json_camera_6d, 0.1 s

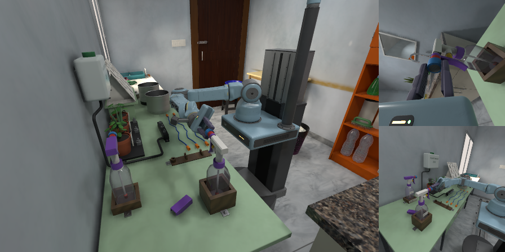R 56 29 597, 31 46 -83, -46 84 29, 26. Camera 523, -4 -89 -45
{"arm": {"position": [0.056, 0.029, 0.597], "rotation": [-0.835, -0.291, -0.467, -0.457, 0.840, 0.293], "gripper": 0.026}}

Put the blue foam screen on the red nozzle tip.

{"arm": {"position": [0.056, 0.029, 0.600], "rotation": [-0.838, -0.293, -0.460, -0.452, 0.846, 0.282], "gripper": 0.000}}
